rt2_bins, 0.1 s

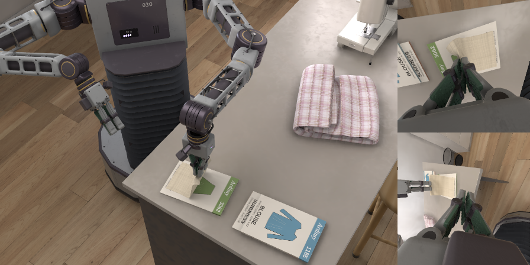R 524 -129 149, 58 40 -71, -57 -41 -71, 4. L 713 120 111, 0 -1 -100, -58 -82 1, 2. Camera 1659 25 1352, -66 7 -75, 16 99 -5

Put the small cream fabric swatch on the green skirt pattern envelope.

0 128 128 128 128 128 128 239 132 134 119 128 128 128 253
